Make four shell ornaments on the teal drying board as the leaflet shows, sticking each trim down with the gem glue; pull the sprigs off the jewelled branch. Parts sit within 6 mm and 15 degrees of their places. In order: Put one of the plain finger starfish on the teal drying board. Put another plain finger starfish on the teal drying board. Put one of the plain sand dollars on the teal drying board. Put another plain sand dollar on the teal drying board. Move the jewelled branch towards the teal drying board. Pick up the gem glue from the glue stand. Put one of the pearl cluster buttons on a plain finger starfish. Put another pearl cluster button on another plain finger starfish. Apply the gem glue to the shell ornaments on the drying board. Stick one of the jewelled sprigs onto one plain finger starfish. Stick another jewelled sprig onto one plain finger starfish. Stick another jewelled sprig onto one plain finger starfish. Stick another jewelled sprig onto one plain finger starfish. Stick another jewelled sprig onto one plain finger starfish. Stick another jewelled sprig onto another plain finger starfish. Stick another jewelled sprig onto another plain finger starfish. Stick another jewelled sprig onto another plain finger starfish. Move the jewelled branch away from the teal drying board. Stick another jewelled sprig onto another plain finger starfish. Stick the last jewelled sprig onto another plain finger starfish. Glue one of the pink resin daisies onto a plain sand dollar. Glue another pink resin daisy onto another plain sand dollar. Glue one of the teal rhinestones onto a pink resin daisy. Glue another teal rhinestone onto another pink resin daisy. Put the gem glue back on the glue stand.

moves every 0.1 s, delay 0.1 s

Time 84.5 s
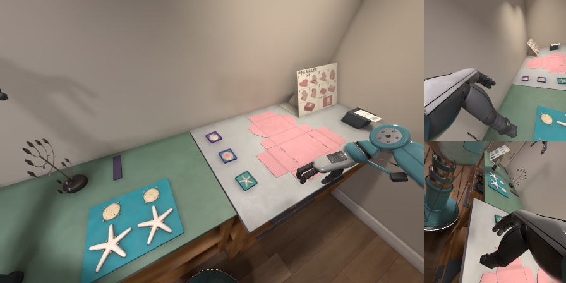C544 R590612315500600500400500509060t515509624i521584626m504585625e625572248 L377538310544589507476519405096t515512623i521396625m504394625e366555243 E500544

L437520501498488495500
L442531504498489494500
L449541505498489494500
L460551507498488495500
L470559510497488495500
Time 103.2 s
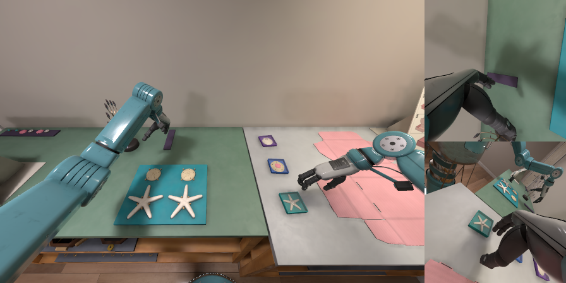C544 R590614309500600499400500509060t515509624i521584626m504585625e625574242 L438604367446584489459462417096t515512623i521394624m504393625e424574293 E500544

Re503513500 L500506499501500500500e499520504
R500501499
R500499499501500500500
L500500500
hold
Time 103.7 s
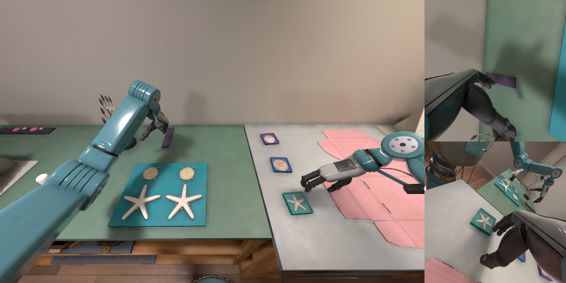C544 R590611307500600500400500509060t515509624i521584626m504585625e626573240 L438600365446584490459463417096t515512623i521394624m504393625e423575292 E500544

hold
hold
hold
hold
L494501503502495502500
L486502507505490505500
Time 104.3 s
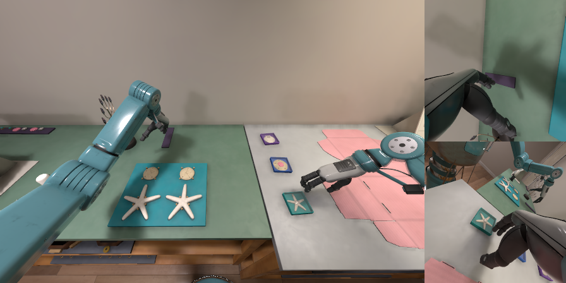C544 R590612307500600500400500509060t515509624i521584626m504585625e626573240 L438601366446584489459463416096t515512623i521394624m504393625e423575292 E500544

L479503511508484507500
L473503514511480509500
L470504516513477511500
L468504517514475512500
L468505517514474512500
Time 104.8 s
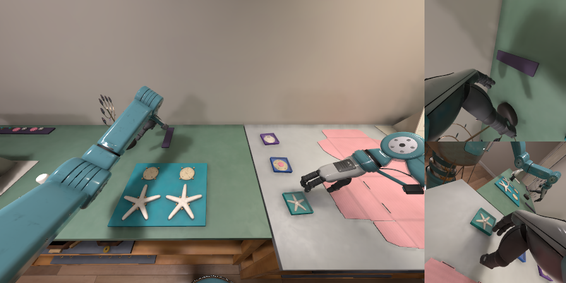C544 R590612307500600500400500509060t515509624i521584626m504585625e626573240 L424602372438577483497476403096t515512623i521394624m504393625e424574293 E500544

L469506515514476511500
L473507511512481509500
L477508507509486507500
L483509502505492504500
L488509499502497502500
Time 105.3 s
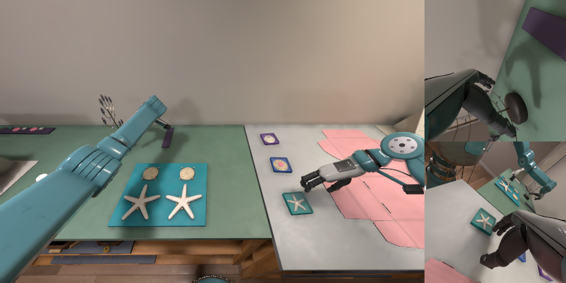C544 R590612307500600500400500509060t515509624i521584626m504585625e626573240 L410606378434571475534498406096t515512623i521394624m504393625e432568297 E500544

L493507498
L497504499
hold
hold
L500500500
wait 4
L496505498
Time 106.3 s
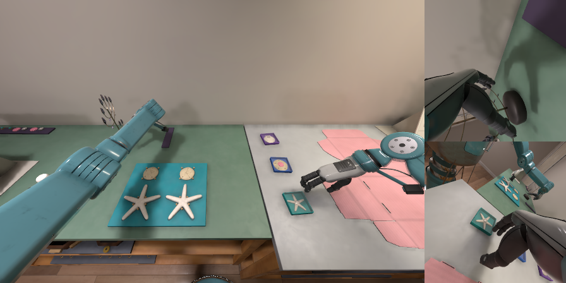C544 R590612307500600500400500509060t515509624i521584626m504585625e626573240 L407608378434570475535500406096t515512623i521394624m504393625e431569296 E500544

L491510496
R500500500 L487515494
L485518493
L484518493
L486515494
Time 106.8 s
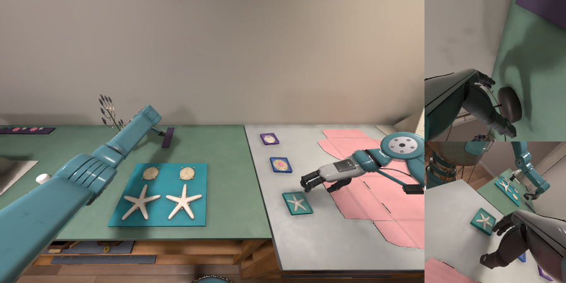C544 R590612307500600500400500509060t515509624i521584626m504585625e626573240 L402614375434570475535500406096t515512623i521394624m504393625e427573294 E500544

L489511496
L492508497
L496505498
hold
L500500500
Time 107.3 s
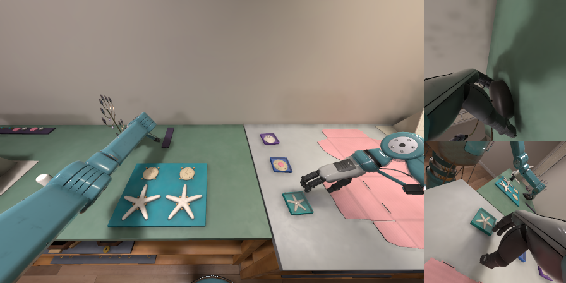C544 R590612307500600500400500509060t515509624i521584626m504585625e626573240 L397620373434570475535500407096t515512623i521394624m504393625e424576292 E500544

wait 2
Lt500492501i500507501m500503500
Lt500487501i500512501m500509500
Lt500484501i500515501m500512500
Lt500487500i500513500m500512500
Lt500499500i500502500m500512500
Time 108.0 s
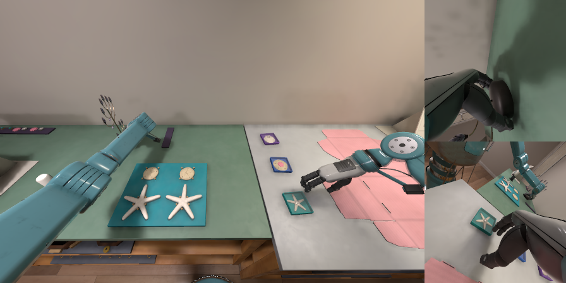C544 R590612307500600500400500509060t515509624i521584626m504585625e626573240 L397619373434570475535500406083t515500624i521404625m504401625e424576292 E500544

Lt500492501i500505501m500499500
Lt501478500i500515501m500500501
Lt502464497i500524500m500504500
Lt502462495i500526499m500509499
Lt502462495i500528499m500509499
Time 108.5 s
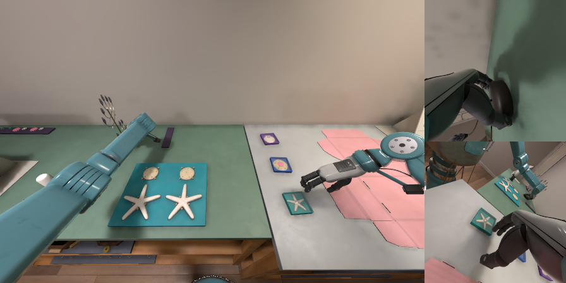C544 R590612307500600500400500509060t515509624i521584626m504585625e626573240 L397619373434570475535500406073t515496625i520406625m504409625e424576292 E500544

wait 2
L500497501
L500493501
L500489501
L501486500500501500500
L504481499501503500500
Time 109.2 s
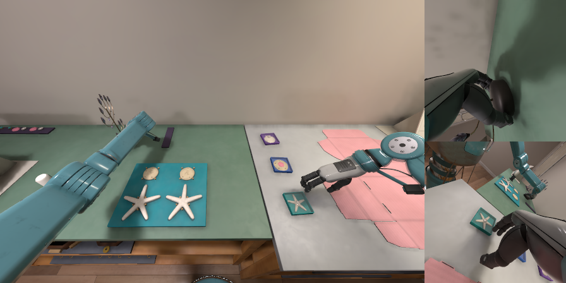C544 R590612307500600500400500509060t515509624i521584626m504585625e626573239 L397618373434570474535499406074t518496625i521406625m505409625e423576291 E500544

L506481497501505500500t498463494m499507499
L509481496500509500500
L511485495500514500500
L511489494500518500500t497463494
L510493493500519500500
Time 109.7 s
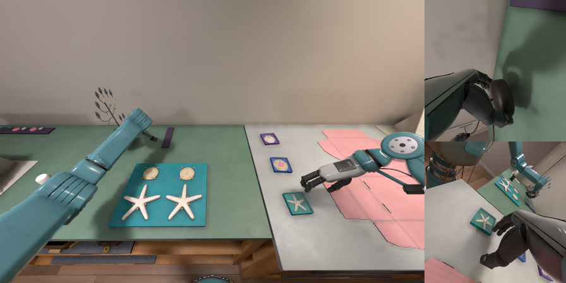C544 R590612307500600500400500509060t515509624i521584626m504585625e626573239 L400610371430571487518500402074t518496625i521405625m504409625e416579287 E500544

L510494494500519500500e475506482
L509494495500519500500e475503483
L509495494500519500500e477502483
L509495494501519499500e479501482
L509495494501519499500t497464494i500529499e479499483
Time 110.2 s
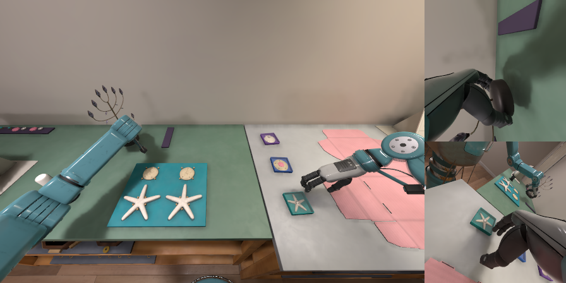C544 R590611307500600500400500509060t515509624i521584626m504585625e626573239 L406609369431571515478500402074t517495625i521405625m504409625e400583275 E500544

L508495494500519500500
L508496494500519500500
L508495494500519499500
L508496494500519499500
L507496494500519499500
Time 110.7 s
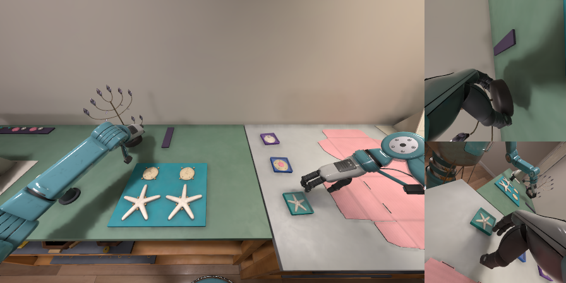C544 R590611307500600500400500509060t515509624i521584626m504585625e626573239 L410608367441571539445500417074t515495624i523405625m505409625e390581267 E500544

L507496494500519499500
L507496494501519500500
L508496494501519500500
L507497494500519499500t500465495m500507500
L507496495500519499500
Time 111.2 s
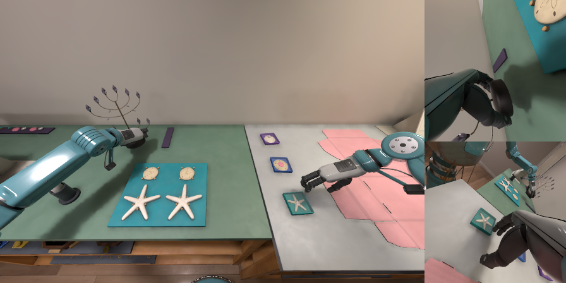C544 R590611307500600500400500509060t515509624i521584626m504585625e626573239 L414608365456570556421500439073t515495624i523405625m504409625e383576261 E500544

L507496495500519500500t500466495i497527499m500506500
L507496495500519500500
L506497495500519499500
L506497495500519499500
L506497495500519500500t500467496m500505500
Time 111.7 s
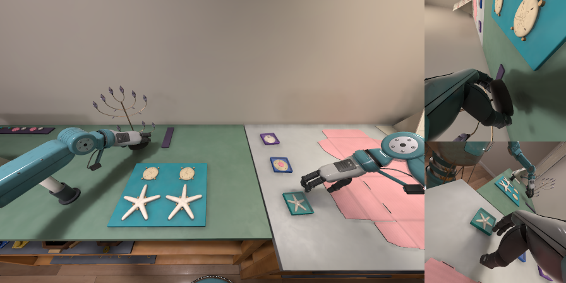C544 R590611307500600500400500509060t515509624i521584626m504585625e626573239 L419608363479571568404500470073t515495624i523405625m504410625e378569259 E500544

L507497496500519500500
L507497496500519500500t500468496m501505500
L507497496500520500500
L507497495500520500500t500467496
L507498495500520500500
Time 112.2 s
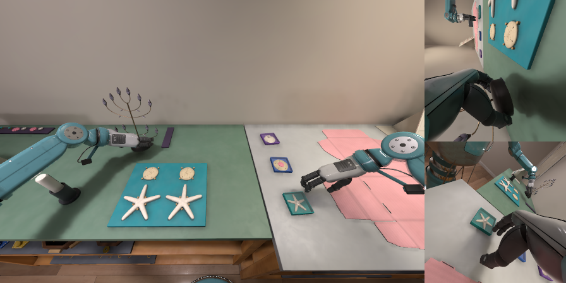C544 R590611307500600500400500509060t515509624i521584626m504585625e626573239 L423608361505571570400500506073t516495624i523405625m505410625e379569262 E500544

L507499496500519500500
L507500496500519500500i496528499
L507500496500518500500
L507503496500516500500
L507505496500513500500
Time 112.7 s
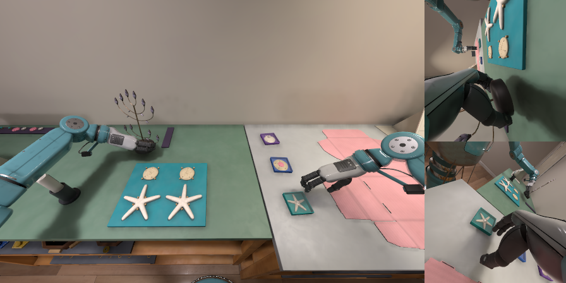C544 R590611307500600500400500509060t515509624i521584626m504585625e626573239 L428610359531570564410501543073t516495624i522405625m505410625e387571271 E500544

L504508497500507500500
L501509498
L500507499
L500502499
hold
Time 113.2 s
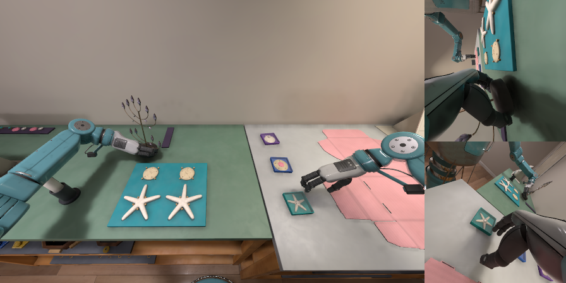C544 R590611307500600500400500509060t515509624i521584626m504585625e626573239 L429615358535570562413501549073t516495624i522405625m505410625e390573273 E500544

hold
hold
hold
hold
hold
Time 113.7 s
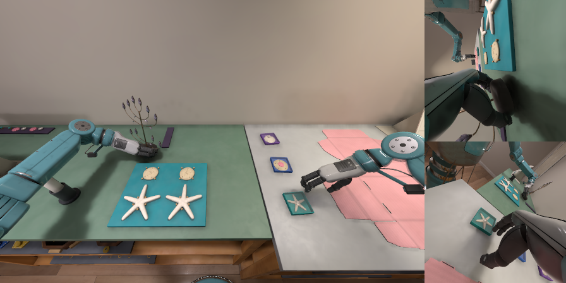C544 R590611307500600500400500509060t515509624i521584626m504585625e626573239 L429615358535570562413501549072t516495624i522405625m505411625e390573273 E500544

L500498499t500468495i498531498m500506499
L500500499t503479496i501520498m498509499
Lt503484497i501517498m498506499
hold
hold
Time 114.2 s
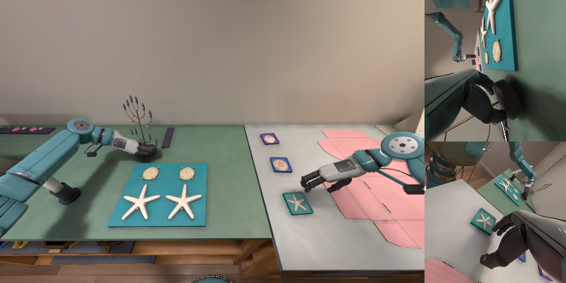C544 R590611307500600500400500509060t515509624i521584626m504585625e626573240 L429613358535570563413500549051t513483624i520414625m505419624e389573273 E500544

hold
hold
L500497499500500500500t504486498i500515499m499501500
hold
hold
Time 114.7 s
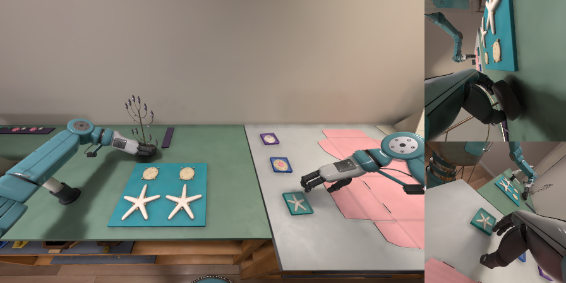C544 R590611307500600500400500509060t515509624i521584626m504585625e626573240 L429613358535569563413500549052t512483624i521414625m505419624e389573272 E500544

hold
L500497499500500500500
hold
hold
hold
L500501500i500514499
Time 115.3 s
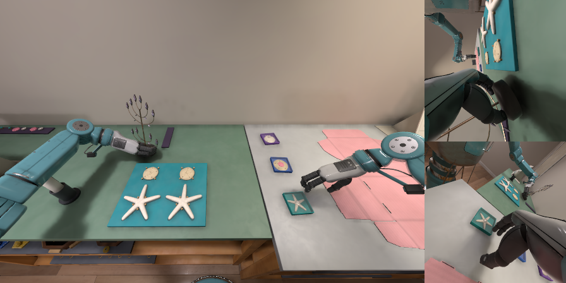C544 R590611307500600500400500509060t515509624i521584626m504585625e626573240 L429613358535569563413500549052t513483624i521415625m505419624e389573272 E500544

Lt503493500i500508501m499496501
Lt503511502i500495502m499486501
L500500500t503524500i500484500m499479501
Lt504525499i500480498m499479500
Lt503527496m498483499
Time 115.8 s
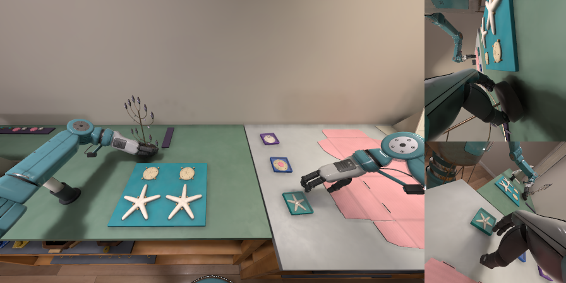C544 R590611307500600500400500509060t515509624i521584626m504585625e626573240 L429614358535569563413500549087t517502625i521400626m505399626e389573272 E500544

Lt499519494i500494498m498489498
Lt498512496i500499500m499498500
Lt497506497m500502500
Lt497501499m500504500
Lt497499500m500502500
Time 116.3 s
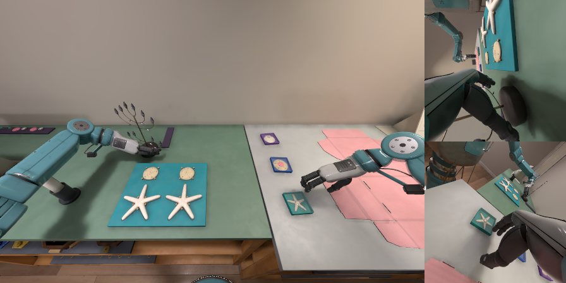C544 R590611307500600500400500509060t515509624i521584626m504585625e626573240 L429613358535569563413500548096t517519620i521394624m504393625e389573272 E500544

Lt499496501
Lt499494502
Lt498493503
Lt498492503
Lt497492502
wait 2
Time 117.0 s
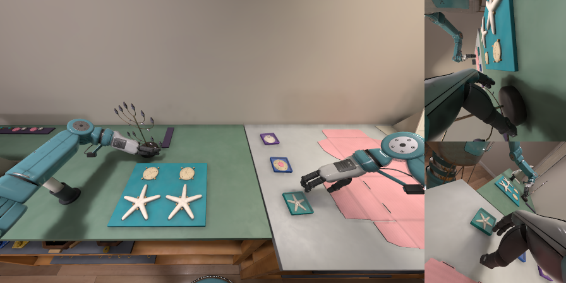C544 R590611307500600500400500509060t515509624i521584626m504585625e626573240 L429613358535569563412500548096t516509624i521394624m504393625e389573272 E500544

hold
Lt497498500
hold
hold
Lt497499499
hold
Lt496499499
Lt496498500
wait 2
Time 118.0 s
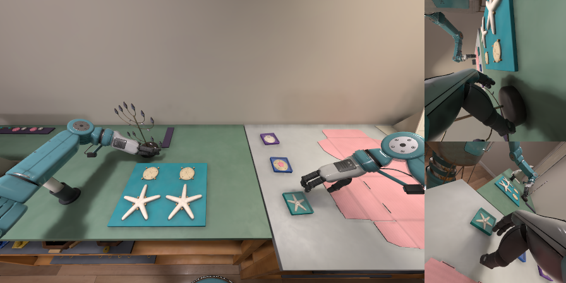C544 R590611307500600500400500509060t515509624i521584626m504585625e626573240 L429613358535569563412501548096t516507623i521394624m504393625e389573272 E500544

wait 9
Lt496499500
hold
hold
hold
hold
Lt495498500
hold
hold
hold
hold
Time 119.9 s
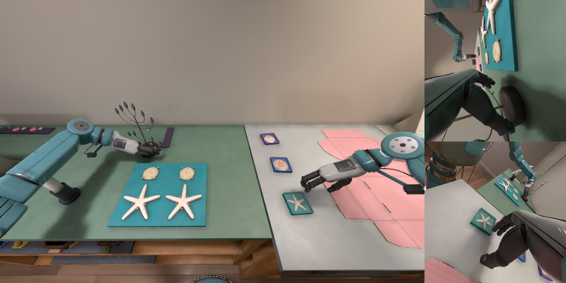C544 R590611307500600500400500509060t515509624i521584626m504585625e626573240 L429613358535569563412501548096t516507623i521394624m504393625e389573272 E500544

Lt497499500
hold
hold
hold
hold
hold
hold
hold
hold
Lt497499500
hold
Lt498499500
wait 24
Lt498499500
R500496500
R500489500
R494482500 L498500497499500501500
R482479501 L495500490498500501500
R468481501t500506500i500496500m500495500 L492497483496499501500
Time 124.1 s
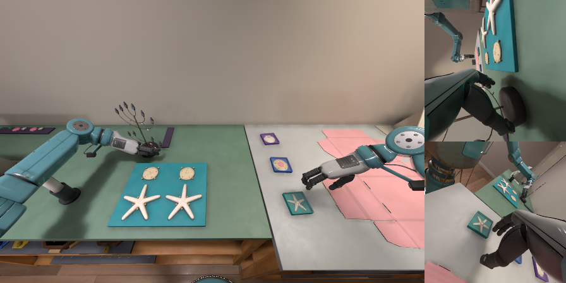C544 R587605307500600500400500509060t515509624i521584626m504585625e626571242 L428613356535570562412501548096t514506623i521394624m504393625e388573271 E500544

R454487502500501500500 L490490480493496502500t501503501
R445493503500502500500i500496500m500495500 L489481477487491503500t501505500
R441497503t500501500i500499500m500499500 L487472474481487504500
R440499502500501501500t500504500i500496500m500498500 L485464472478485505500t501503499
R440499502500501501500t499500500i500499500m500499500 L484460471476484505500
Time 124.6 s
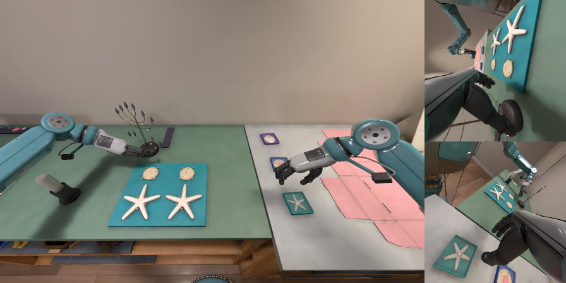C544 R561601309501600500401501511051t515514624i521580626m504580625e620577251 L422604344522584549406504534096t515511623i521394624m504393625e379567264 E500544

R443498503500502501500t500504500i500497500m500498500 L484460472475483505500t500501500
R449498503t500500501i500499500m500499500 L484461474475484505500
R456499502t501500500 L486465476478485504500
R463500501t500499500 L488471479481487504500
R470500501501501500500 L490477483485490503500e498487502
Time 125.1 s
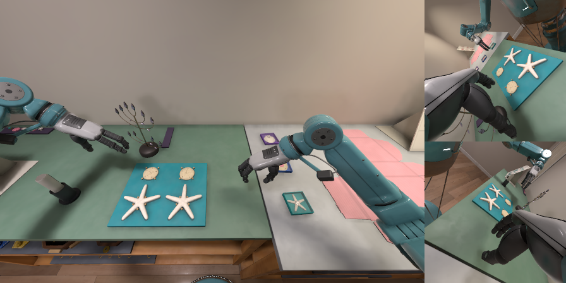C544 R534600310501600499401501513046t515516625i521578626m504578625e605584267 L413584329503599513400502503096t515512623i521394624m504393625e373555260 E500544

R478499501 L492482488489493502500e498489500
R486499500 L495488492493496501500
R494500500500500501500 L498495497496498500500
hold
L500500500500500500500
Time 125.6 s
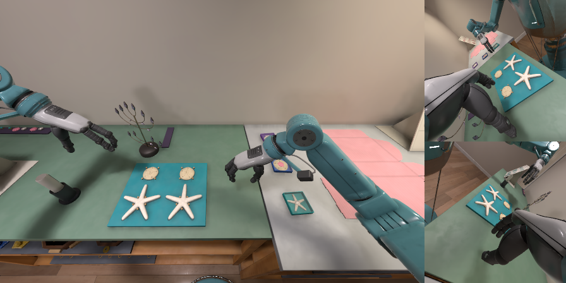C544 R525600310500600500401500514047t515516624i521578626m504578625e598586272 L410578323499600498400499493096t515512623i521394624m504393625e372550261 E500544

L500500500
R500498500 L500498500
R500491500e501489499 L500492499e504500502
R500482500e503477497 L500483499e507497502
R500476499501500500500e504469497 L500476499501500500500e509491503
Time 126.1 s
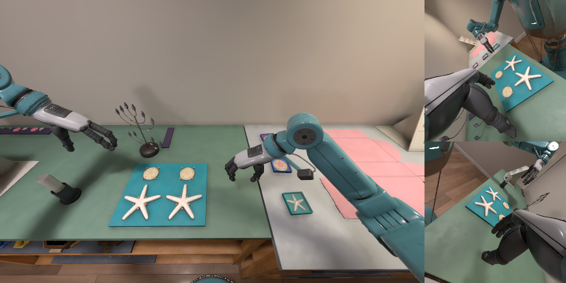C544 R525599311500600500401500514047t515516624i521578626m504578625e598587272 L410577324499600499400499493096t515512623i521394624m504393625e373552261 E500544

R500474499e503469498 L501473499e509489505
R500475500e501472498 L500475501e509488505
R500478501e500474497 L500479501e509487504
R500480501e500474496 L500481500e509487504
R500484500e500476495 L500484500e509487503
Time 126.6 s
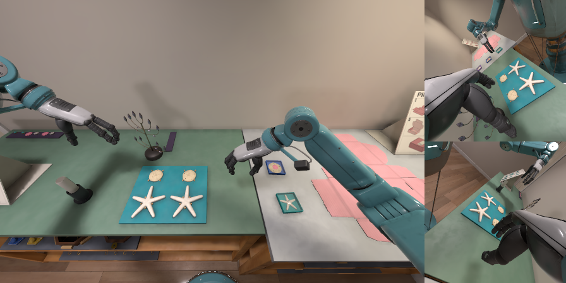C544 R525598317500600501401500514047t515516624i521578626m504578625e599581277 L410576330499600499400499493096t515512623i521394624m504393625e379558270 E500544

R500492500499500500500e501483495 L500492501499500500500e508492503
R500499500 L500499501e505499503
hold
hold
hold
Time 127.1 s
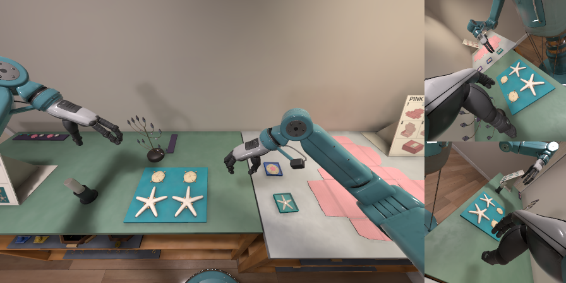C544 R525601319500600500401500514047t515516624i521578626m504578625e599581277 L410578332499600498400499493096t515512623i521394624m504393625e381561272 E500544

hold
B499502498
B497507494
L500500500 B494514489
B490521484
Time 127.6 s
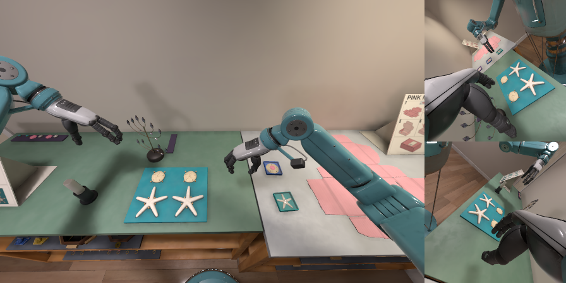C544 R525601319500600500401500514047t515516624i521578626m504578625e600581278 L410578332499600498400499493096t515512623i521394624m504393625e381561272 E500544

B487528479
B485534474
B483540469
B481545465
B479550462
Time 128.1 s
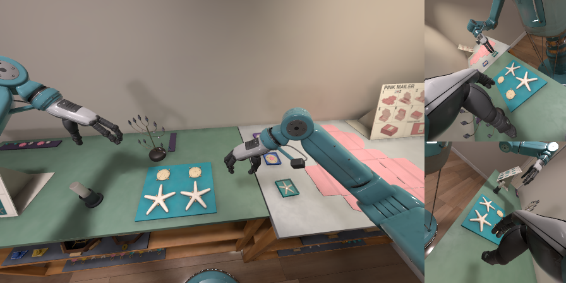C544 R525601319500600500401500514047t515516624i521578626m504578625e601581280 L410578332499600498400499493096t515512623i521394624m504393625e382561272 E500544

B478554459
B477557456
B476560453
B475562452
B474563452
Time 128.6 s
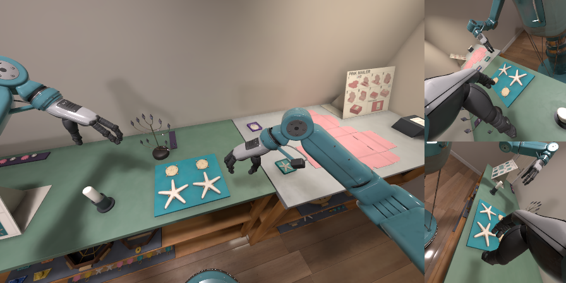C544 R525601319500600500401500514047t515516624i521578626m504578625e602581281 L410578332499600498400499493096t515512623i521394624m504393625e383561272 E500544

B474564451
B474563451
B474562452
B475560454
B477557456
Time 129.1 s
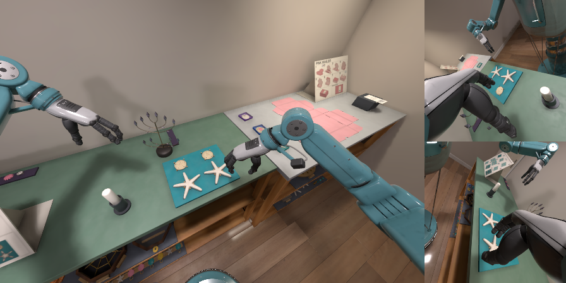C544 R525601319500600500401500514047t515516624i521578626m504578625e600581277 L410578332499600499400499493096t515512623i521394624m504393625e381561272 E500544

B478554459
B479550462
B481545465
B483539469
B486533474
